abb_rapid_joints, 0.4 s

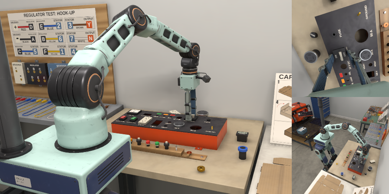R joints -5 63 -28 61 28 62 68, 669 -91 87, 0 0 -100, -100 0 0, 54. Torso joints 417. Base. Camera -578 -494 560, 86 43 -28, 43 -90 -6
MoveAbsJ [-5.4,63.3,-27.6,61.0,27.8,61.9,68.3], vmax, fine, tool0;
g_MoveTo 53.9;
Set_torso [416.9];
Set_base [0.0,0.0,0.0];

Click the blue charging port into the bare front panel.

MoveAbsJ [-5.0,60.7,-27.5,62.4,26.8,62.8,65.9], vmax, fine, tool0;
Set_base [0.1,0.0,0.0];
